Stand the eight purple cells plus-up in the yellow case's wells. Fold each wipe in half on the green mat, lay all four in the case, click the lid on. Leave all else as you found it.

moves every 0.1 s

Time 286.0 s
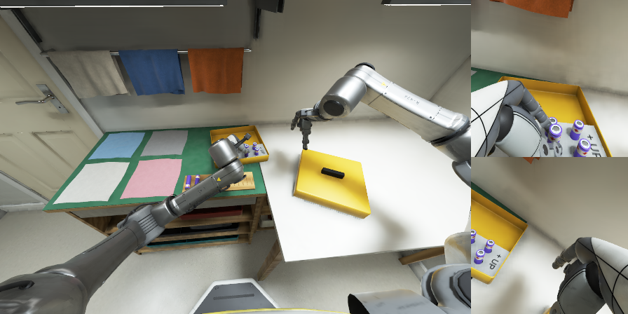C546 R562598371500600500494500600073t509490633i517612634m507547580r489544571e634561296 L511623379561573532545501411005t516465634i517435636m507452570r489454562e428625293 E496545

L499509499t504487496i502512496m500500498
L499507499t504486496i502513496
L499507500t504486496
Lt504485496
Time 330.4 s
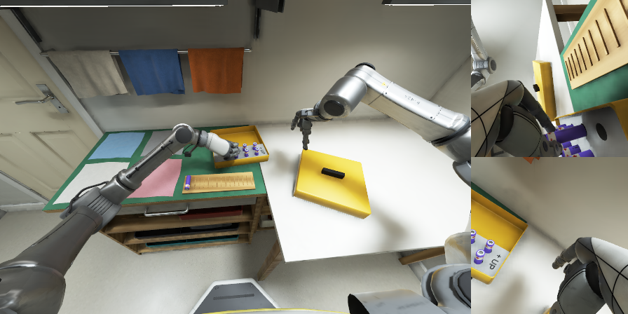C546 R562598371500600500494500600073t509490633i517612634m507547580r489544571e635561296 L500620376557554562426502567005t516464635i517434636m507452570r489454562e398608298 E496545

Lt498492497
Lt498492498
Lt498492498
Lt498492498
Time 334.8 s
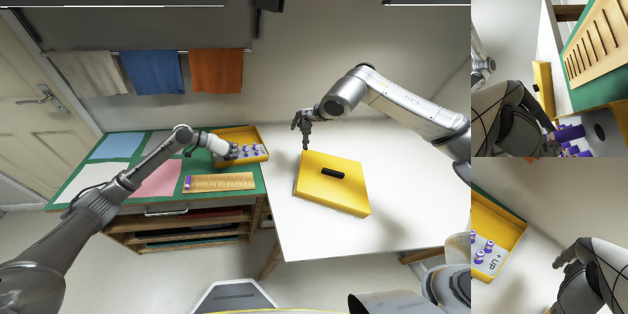C546 R562598371500600500494500600073t509490633i517612634m507547580r489544571e634561296 L499621376557553562426501567004t516463634i517435636m507452568r489453561e398608298 E496545

Lt498486495
Lt498485495
Lt498485496
Lt498485496
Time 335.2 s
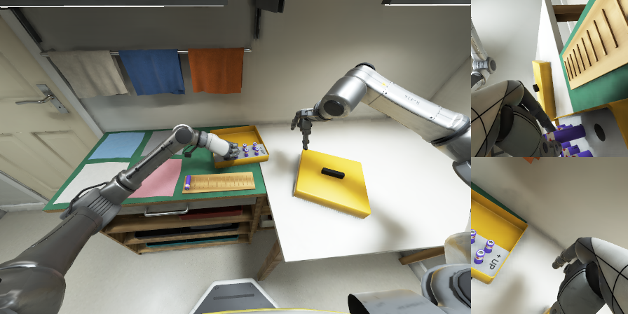C546 R562598371500600500494500600073t509490633i517612634m507547580r489544571e634561296 L499621376557553562426502567004t516464634i517435636m507452568r489453561e398608298 E496545

Lt498485496
Lt498485495
Lt498485495
Lt498485495
Lt498486495
Lt498486495
Lt498485495
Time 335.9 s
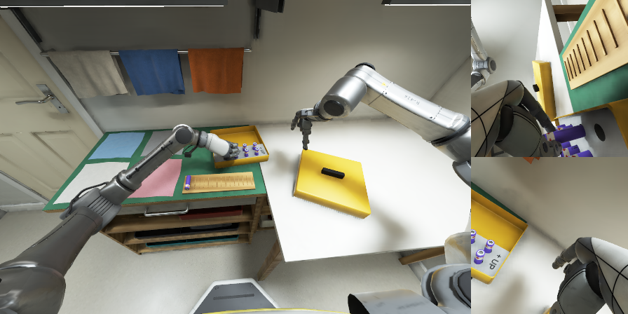C546 R562598371500600500494500600073t509490633i517612634m507547580r489544571e634561296 L499621376557553562426501567004t516464634i517435636m507452568r489453561e398608298 E496545

Lt498485495
Lt498485495
Lt498486495
Lt498486495
Lt498486496
Lt498486496
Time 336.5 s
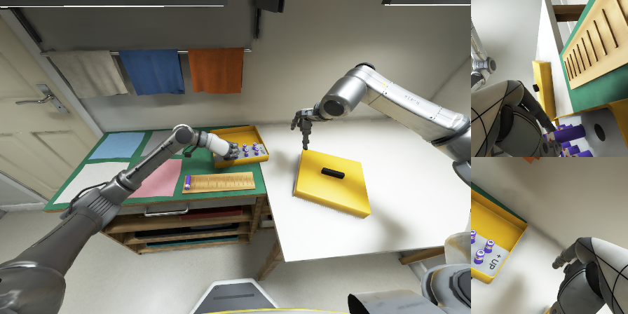C546 R562598371500600500494500600073t509490633i517612634m507547580r489544571e634561296 L499621376557553562426502567004t516464634i517435636m507452568r489453561e398608298 E496545

Lt498485496i502515495
Lt498485495
Lt498485495
Lt498485495
Lt498485495
Lt498485495
Lt498485495
Lt498485495
Lt498485495
L500500499t498485495
Lt498486495
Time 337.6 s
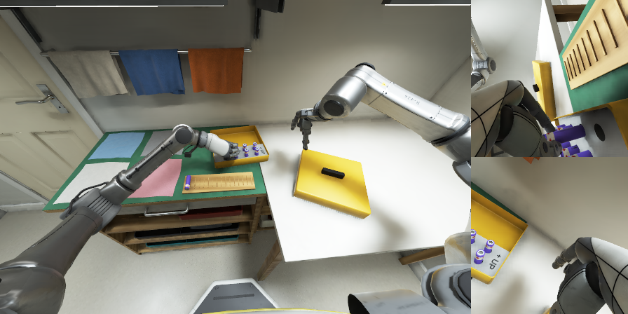C546 R562598371500600500494500600073t509490633i517612634m507547580r489544571e635561296 L499621376557554562426501567004t516464634i517435636m507452568r489453561e398608298 E496545

Lt498485495
L500500498t498485495
Lt498485496
Lt498485496
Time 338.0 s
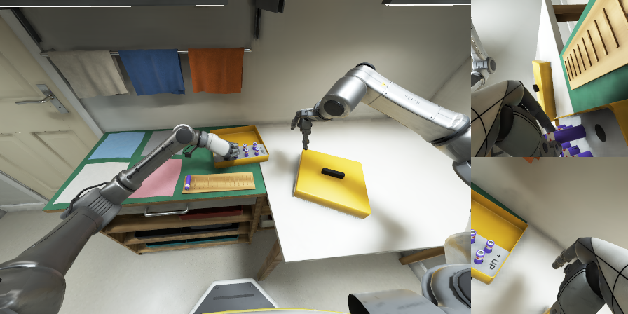C546 R562598371500600500494500600073t509490633i517612634m507547580r489544571e635561296 L500621376557554562426501567004t516464634i517435635m507452568r489453561e398608298 E496545

L500501499t498485495
Lt498485495
Lt498485495
Lt498485495
Lt498485495
Lt498485495
Lt498485495
Lt498485495
Lt498485495
Lt498485495
Lt498485495
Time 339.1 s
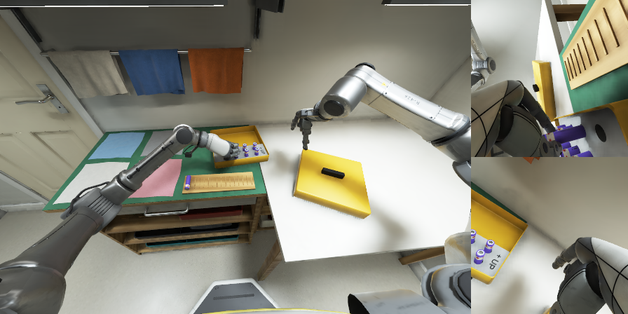C546 R562598371500600500494500600073t509490633i517612634m507547580r489544571e635561296 L500621376557554562426501567004t516464634i517435635m507452568r489453561e399608298 E496545

Lt498485495
Lt498485495
Lt498485495
Lt497485495
Lt497485495
Lt497485495i503515494
Lt497485495
Lt497485496
Lt497485495
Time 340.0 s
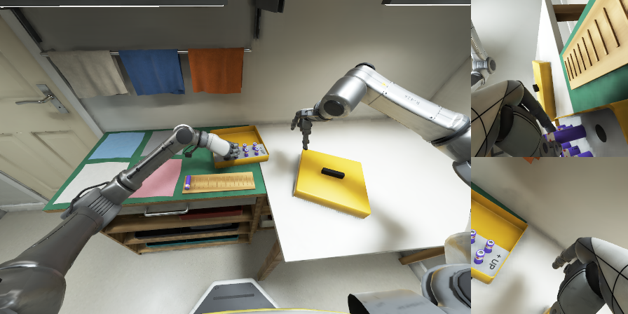C546 R562598371500600500494500600073t509490633i517612634m507547580r489544571e635561296 L500621376557554562426501567004t516464635i518436635m507452568r489453561e399608298 E496545

Lt498485495i502514495
Lt498484495
Lt498485495
Lt498485495
Lt498485495
Lt498485495
Lt498485495
Lt498485495
Lt498485495
Lt498485495
Lt498485495
L499500499t498485495
Lt498485495
L499499499t498485495
Lt498485495
Lt498485495
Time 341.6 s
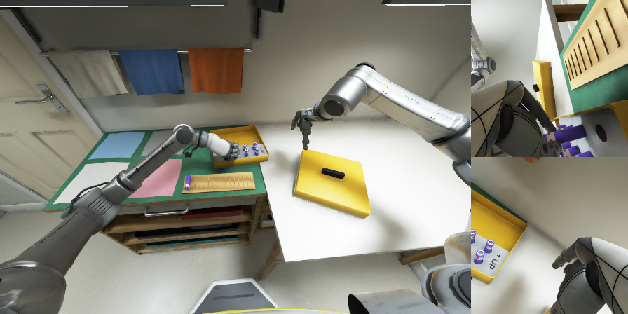C546 R562598371500600500494500600073t509490633i517612634m507547580r489544571e635561296 L500621376557554562426502567004t516464634i518436635m507452568r489453561e399608298 E496545

Lt498489497i501510497r500500499
L499499499t498493498i500506498
Lt498493498m499500501r500501501
Lt498492498
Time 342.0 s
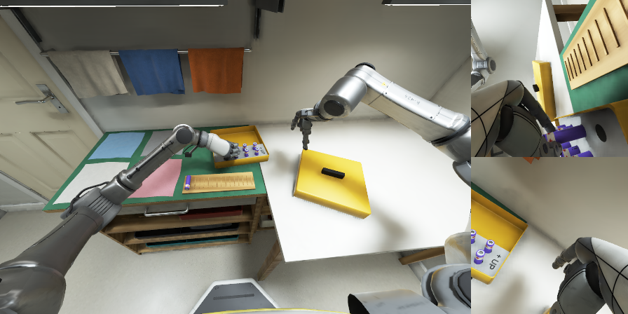C546 R562598371500600500494500600073t509490633i517612634m507547580r489544571e635561296 L500621376557554562426502567005t516465634i517435635m507452569r489454561e399608298 E496545

Lt498492498m500500502r500501502
Lt498492498
Lt498492498
Lt498492498
Lt498492498
Lt498492498
Lt498492498
Lt498492498
Lt498492498
Lt498492498
Lt498492498
Lt498492498
Lt498492498
Lt498492498
Lt498492498
Lt498492498
Lt498492498
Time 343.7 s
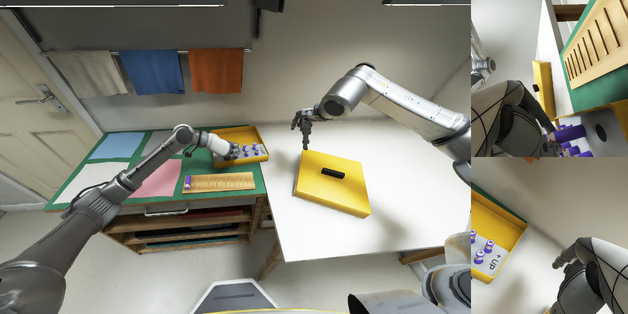C546 R562598371500600500494500600073t509490633i517612634m507547580r489544571e635561296 L500621376557554562426501567005t516465635i517435635m507452570r489454562e399608298 E496545

Lt498492498
Lt498492498
Lt498492498
Lt498492498
Lt498492498
Lt498492498
Lt498492497
Lt498492497
L500499499t498492498
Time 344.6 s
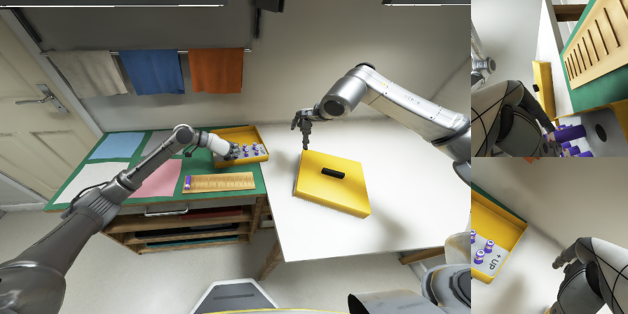C546 R562598371500600500494500600073t509490633i517612634m507547580r489544571e635561296 L500621376557554562426501567005t516464634i517435635m507452570r489454562e399608298 E496545

Lt498493498
L500498500t498492498
L500498500t498492498
Lt498492498
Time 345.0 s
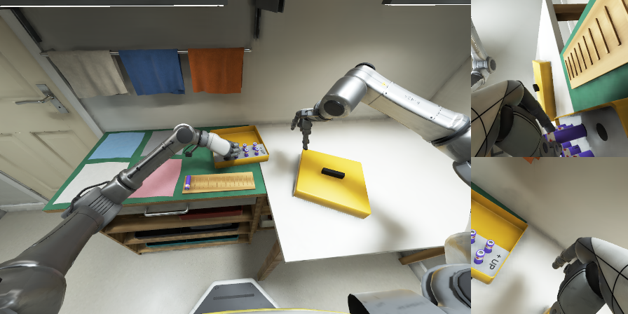C546 R562598371500600500494500600073t509490633i517612634m507547580r489544571e635561296 L500621376557554562426502567005t516464635i517435635m507452570r489454562e399608298 E496545

Lt498492498
Lt498492498
Lt498492498
Lt498492498
Lt498492498
Lt498492498
Lt498492498
Lt498492498
Lt498492498
Lt498492498
Lt498492498
Lt498492498
Lt498492498
Lt498492497
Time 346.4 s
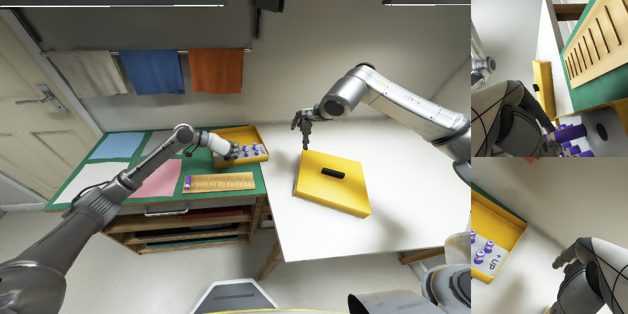C546 R562598371500600500494500600073t509490633i517612634m507547580r489544571e635561296 L500621376557554562426501567005t516464635i517435635m507452570r489454562e399608299 E496545

Lt498492497
Lt498492498
Lt498492498
Lt498492498
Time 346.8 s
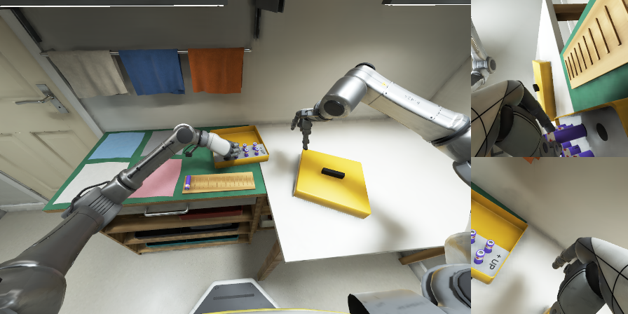C546 R562598371500600500494500600073t509490633i517612634m507547580r489544571e635561296 L500621376557554562426501567005t516464635i517435635m507452570r489454562e399608299 E496545

Lt498492498
Lt498492498
Lt498492498
Lt498492498
Lt498492498
Lt498492498
Lt498492498
Lt498492498
Lt498492498
Lt498492498
Lt498492498
Lt498492498
L499500499t498492497
Lt498492497
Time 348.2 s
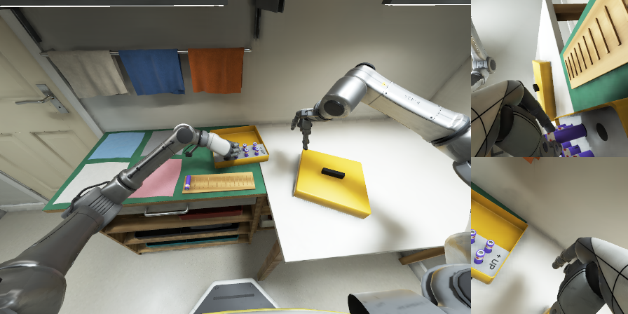C546 R562598371500600500494500600073t509490633i517612634m507547580r489544571e635561296 L500621376557554562426501567005t516464635i517435635m507452570r489454562e399608299 E496545

L499501498t498492498
L499501498t498492498
L499501499t498492498
Lt498492498
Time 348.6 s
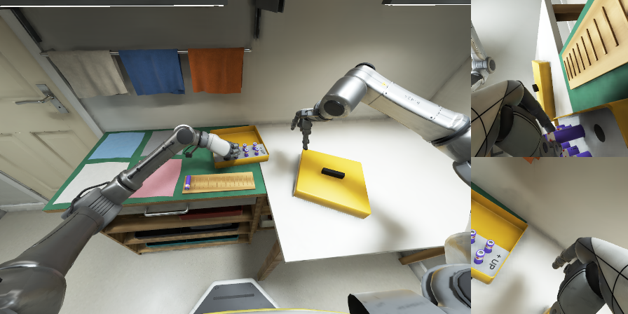C546 R562598371500600500494500600073t509490633i517612634m507547580r489544571e635561296 L500621376557554562426501567005t516464635i517435635m507452570r489454562e399609298 E496545

Lt498492498
Lt498492498
Lt498492498
Lt498492498
Lt498492498
Lt498492498
Lt498492498
Lt498492498
Lt498492498
Lt498492498
L499500498t498492497
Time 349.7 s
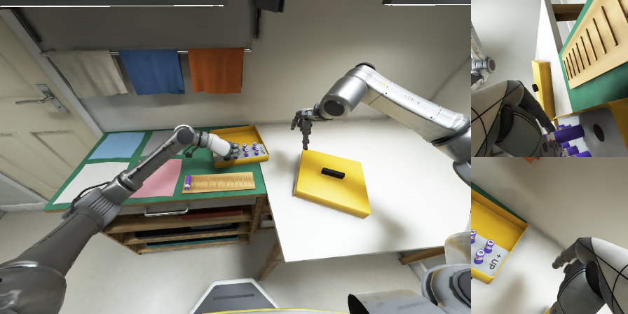C546 R562598371500600500494500600073t509490633i517612634m507547580r489544571e635561296 L500622376557554562426501567005t516464635i517435635m507452570r489454562e399609298 E496545

L498501498t498492497
L498502498t498492498
L498503499t498492498
L498504499t498492498
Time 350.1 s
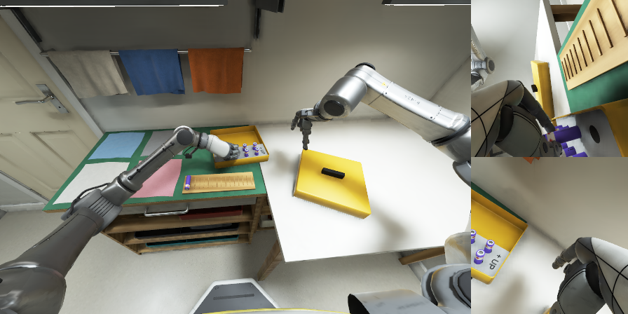C546 R562598371500600500494500600073t509490633i517612634m507547580r489544571e635561296 L500623376557554562426501567005t516464635i517435635m507452570r489454562e399609298 E496545

L499505499t498492498
L499505498t498492498
L499506498t498492498
L499505499t498492498
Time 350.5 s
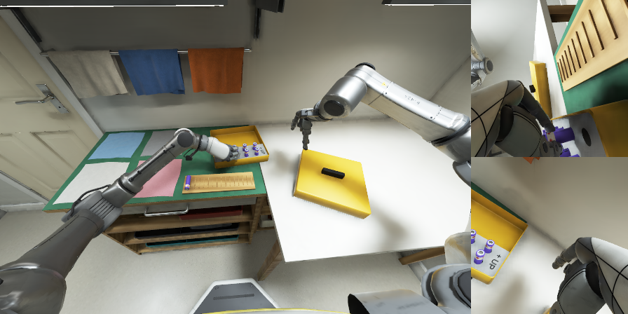C546 R562598371500600500494500600073t509490633i517612634m507547580r489544571e635561296 L499626376557554562426502567005t516464635i517435635m507452570r489454562e399610297 E496545

L499503499t498492498
Lt498492498
Lt498492498
Lt498492498
Lt498492498
Lt499495498i501505499
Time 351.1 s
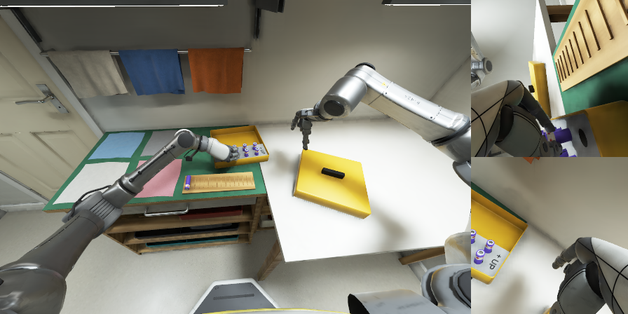C546 R562598371500600500494500600073t509490633i517612634m507547580r489544571e635561296 L499626376557554562426502567005t516464635i517435635m507452570r489454562e399611297 E496545

Lt500499500i500501500
Lt500501500i500499500
hold
Lt500501500i500499500
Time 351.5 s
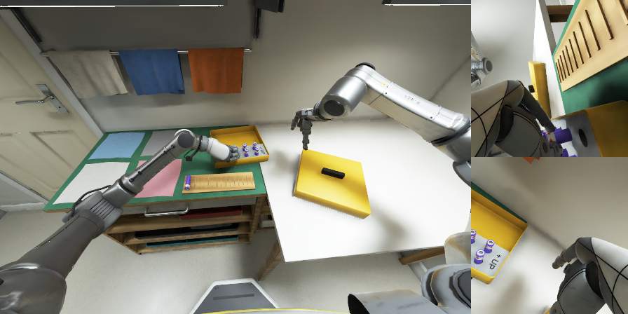C546 R562598371500600500494500600073t509490633i517612634m507547580r489544571e635561296 L499626376557554562426502567007t516466635i517433635m507452570r489454562e399611297 E496545

Lt500501500
Lt500503500i500497500
hold
Li499499500m500500502r500501504
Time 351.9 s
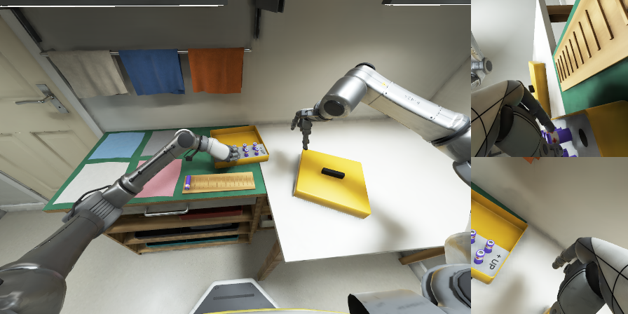C546 R562598371500600500494500600073t509490633i517612634m507547580r489544571e635561296 L499626376557554562426502567011t515468635i517431635m507452570r489454562e399611297 E496545

Lr500501506
Lm500502505r500501506
Lm500501504r500501505
hold
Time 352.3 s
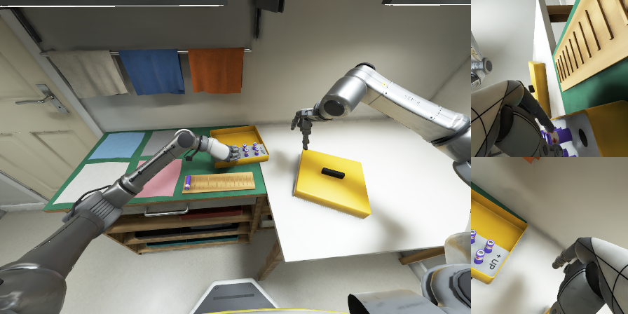C546 R562598371500600500494500600073t509490633i517612634m507547580r489544571e635561296 L499626376557554562426501567010t515469635i516430636m507454575r489456569e399611297 E496545

Lm499500502
Lm499500502
Lm500500502
Lm500500502
Lm500500502
L499497499m500500502
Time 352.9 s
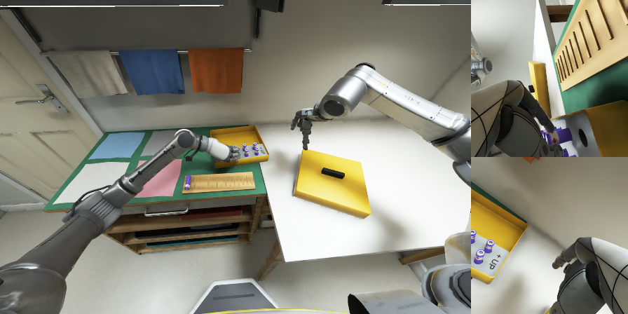C546 R562598371500600500494500600073t509490633i517612634m507547580r489544571e635561296 L499626376557554562426502567010t515469635i516431636m507454578r489456571e399611297 E496545

L498492498m500499502
L497486496r500500501
L495481495500499500500
L491479492500496500500
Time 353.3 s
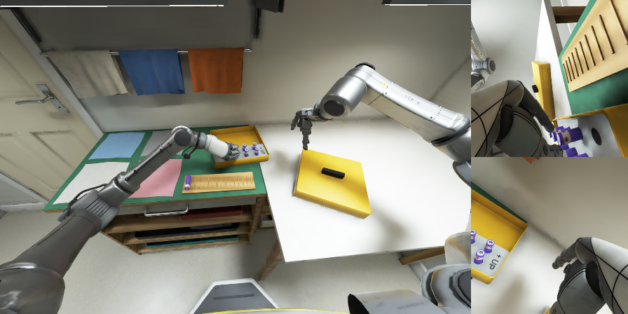C546 R562598371500600500494500600073t509490633i517612634m507547580r489544571e635561296 L498621375556554563425501566011t515469635i516431636m507453580r489456572e397609297 E496545

L482482485498490501500
L474487477497485502500
L470489474497483502500
L469491473497482502500
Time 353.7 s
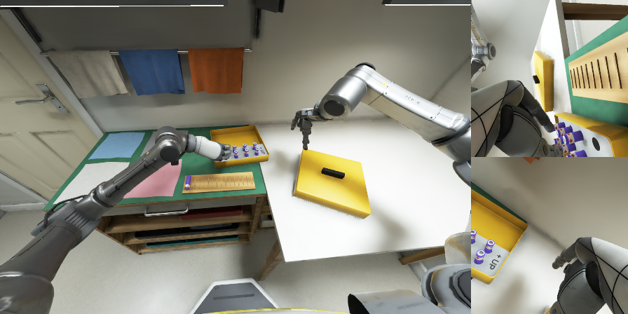C546 R562598371500600500494500600073t509490633i517612634m507547580r489544571e635561296 L487615366540558571413501549011t515469635i516431636m507453580r489456572e387610289 E496545

L468494473497482502500
L467499472496483502500
L466506470496484502500
L465512470497485502500e488518457
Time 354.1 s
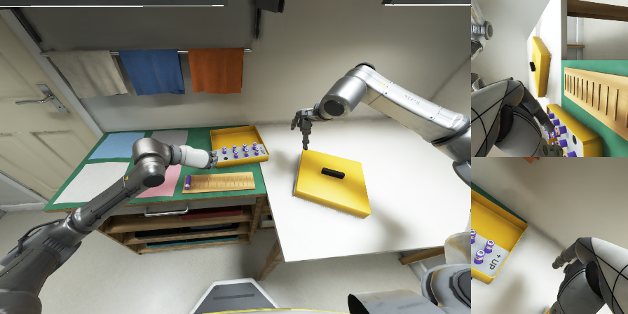C546 R562598371500600500494500600073t509490633i517612634m507547580r489544571e635561296 L472616355521563575403501526011t515469635i516431636m507453580r489456572e379614274 E496545

L465514470498485502500
L465514470497485502500
L465514470497485502500
L466517472497485503500
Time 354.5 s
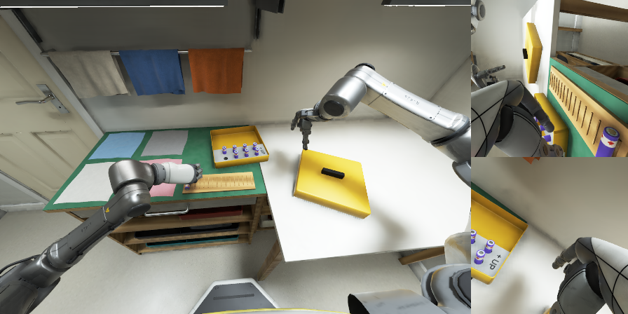C546 R562598371500600500494500600073t509490633i517612634m507547580r489544571e635561296 L457622343504566575400499505011t515469635i516431636m507453580r489456572e375620255 E496545

L474523479497487503500
L482527486498490502500e509517468
L492525494499494501500e511515479
L497520499e509510489
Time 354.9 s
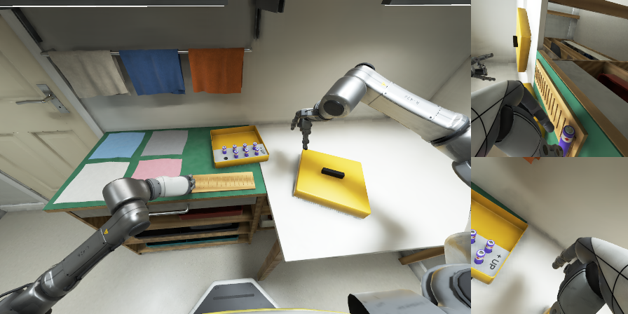C546 R562598371500600500494500600073t509490633i517612634m507547580r489544571e635561297 L451632338493568573400497493011t515469635i516431636m507453580r489456572e376626241 E496545

L500513501500499501500e506506495
L500510500e504504497
L500508499e503503498
L500507499e502502498
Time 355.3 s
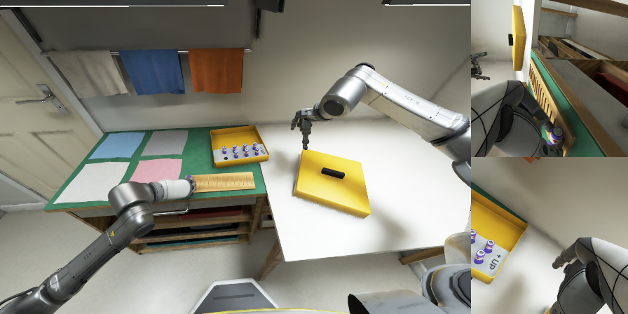C546 R562598371500600500494500600073t509490633i517612634m507547580r489544571e635561297 L451636339492568573400497493011t515469635i516431636m507453580r489456572e378628239 E496545

Le502501500
hold
hold
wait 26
Lt501495500i500503500
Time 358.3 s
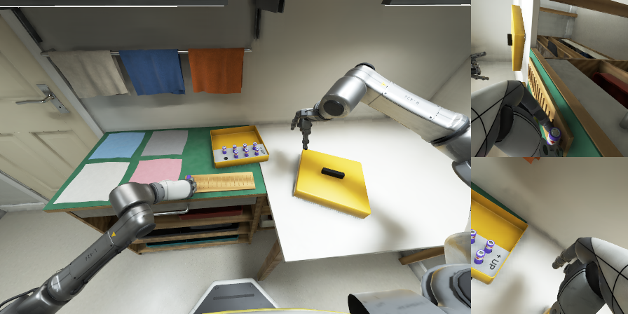C546 R562598371500600500494500600073t509490633i517612634m507547580r489544571e635561297 L451637339492568573400497493010t515469635i516431636m507453580r489456572e378628239 E496545

Lt501493500i500505500
Lt501493500i500506500
Lt500497499i500502499
Lt501493497i501507497m500500499r500500499
Lt501487496i502512496m500500496r500500497
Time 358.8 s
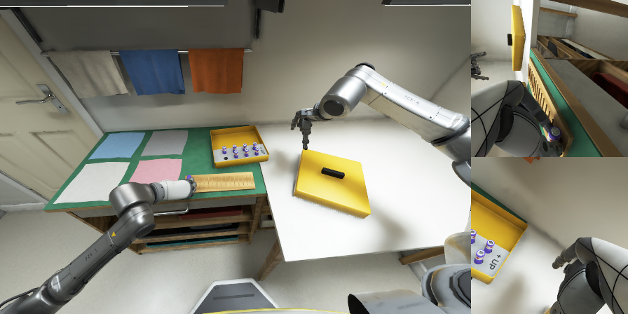C546 R562598371500600500494500600073t509490633i517612634m507547580r489544571e635561297 L451637339492568573400497493005t516464635i517434635m507453580r489456571e378628239 E496545

Lt501484495i502515495
Lt501485495m500500497r500500497
Lt501485495m500500497r500500497
Lt501485495m500500497r500500497
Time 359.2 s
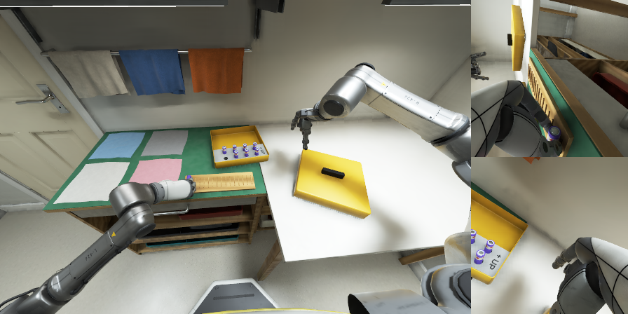C546 R562598371500600500494500600073t509490633i517612634m507547580r489544571e635561297 L451637339492568573400497493004t516463634i517434635m507452575r489456567e378628239 E496545

Lt501486495m500500497r500500497
Lt501486495m500500497r500499497
Lt501486495m500500497r500499497
Lt501486496m500500497r500499497
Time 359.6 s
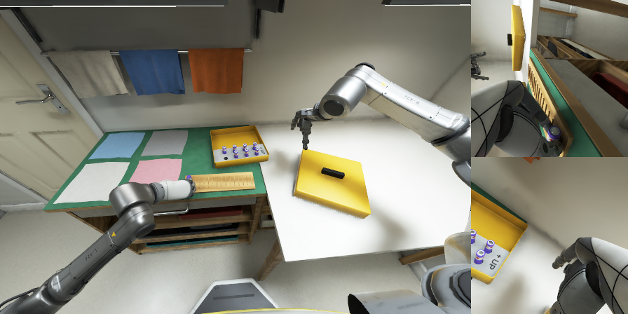C546 R562598371500600500494500600073t509490633i517612634m507547580r489544571e635561297 L451637339492568573400497493004t516463634i517434635m507452571r489455563e378628239 E496545

Lt501486496m500500497
Lt501486496m500499497r500499498
L499497499t501485496
L499491499t501485495r500499499
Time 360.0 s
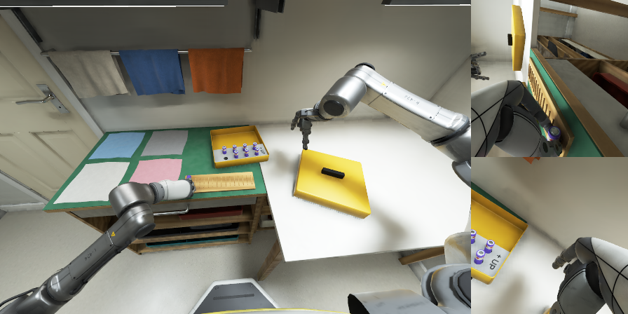C546 R562598371500600500494500600073t509490633i517612634m507547580r489544571e635561297 L450636339492568573400497493004t516463634i517434635m507451568r489454561e378628239 E496545

L500484500499499498500t501485495
L502479502498496495500t501486495
L503478503496492492500t501486495
L504481504495489490500t501486495
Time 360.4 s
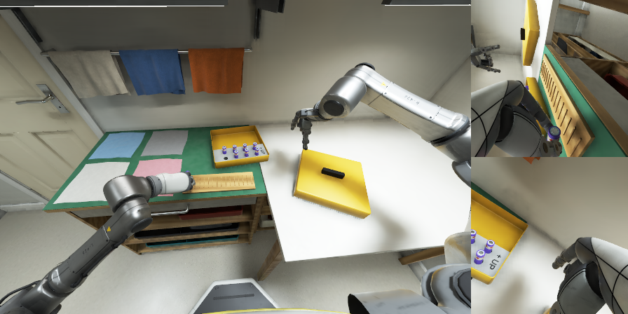C546 R562598371500600500494500600073t509490633i517612634m507547580r489544571e635561297 L451628340493572569401504485004t516463634i517434635m507451568r489454560e379628243 E496545

L505484504494488488500t501486496
L505485505494488487500t501486496
L504485505494488487500t501486496
L504485505494488487500t501486495e524513510
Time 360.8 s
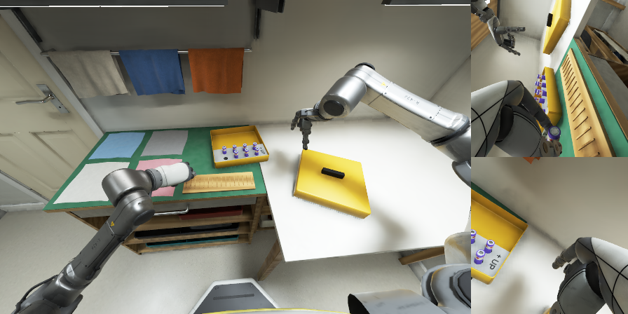C546 R562598371500600500494500600073t509490633i517612634m507547580r489544571e635561297 L453623342495579561408520467004t516463634i517434635m507451568r489454560e386633247 E496545

L504485505494488487500t501486495
L504485505494487487500t501486495
L504486505494487488500t501486496
L506488506494488488500t501486496
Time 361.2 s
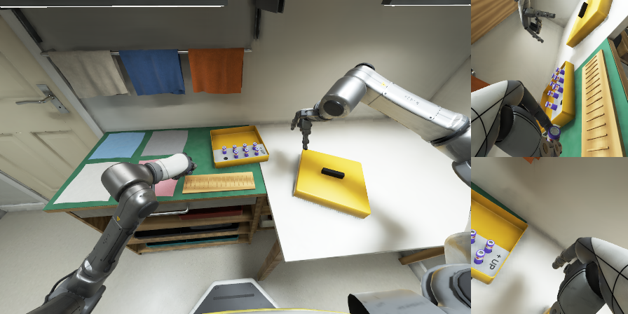C546 R562598371500600500494500600073t509490633i517612634m507547580r489544571e635561297 L456618344500585553420532449004t516463634i517434635m507451568r489454560e396638251 E496545

L507490507494488487500t501486496
L508493508494487487500t501486496
L509495509494487488500t501486496
L509496510494488488500t501486495
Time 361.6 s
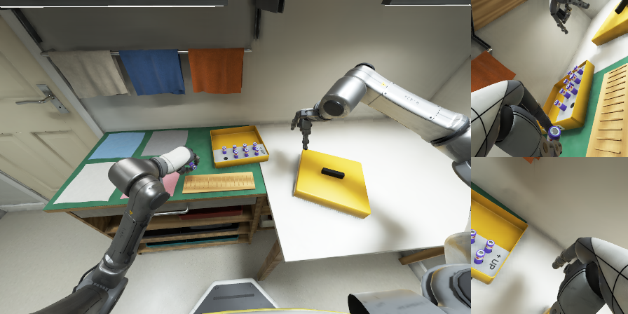C546 R562598371500600500494500600073t509490633i517612634m507547580r489544571e634561296 L460615348507589545438540433004t516463634i517434635m507451568r489454560e408641255 E496545

L509496510494488487500t501486495
L509496510494488487500t501486495
L509496510494487488500t501486496
L509496510495487488500t501486496e521502510
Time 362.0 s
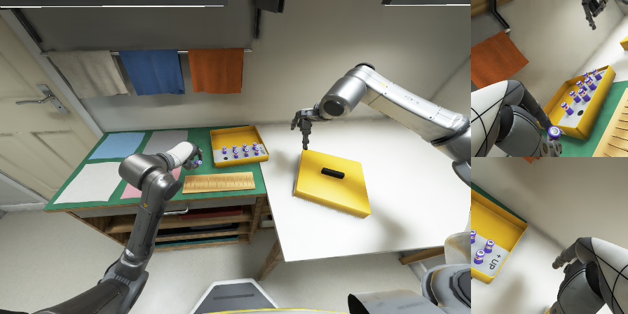C546 R562598371500600500494500600073t509490633i517612634m507547580r489544571e634561296 L464614352517590539459543419004t516463634i517434635m507451568r489454560e420644259 E496545

L509496510494487488500t500486496e510500510
L508496509494488487500t501486496e505497510
L508496509494488487500t501486496e505497510
L509497509495488487500t500486495e506497510
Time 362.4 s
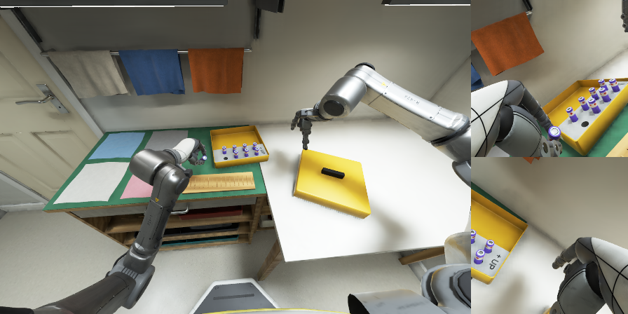C546 R562598371500600500494500600073t509490633i517612634m507547580r489544571e634561296 L468613356527590535482540410004t516463634i517434635m507451568r489454560e424643263 E496545

L509497510494488488500t500486495e506497511
L509496510494488487500t500486496e506496511
L508496509494487487500t500486496e506496511
L508497509494487487500t500486496e506496511
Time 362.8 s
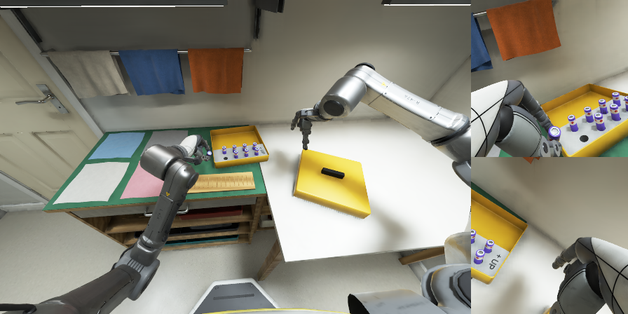C546 R562598371500600500494500600073t509490633i517612634m507547580r489544571e634561296 L473612360537587533505533406004t516463634i517434635m507451568r489454560e426642267 E496545

L508497509494488488500t500486495e506496511
L509497509494488488500t500486496e506495511
L509496509494488487500t500486496e505495512
L509497509494488487500t500486496e505495512
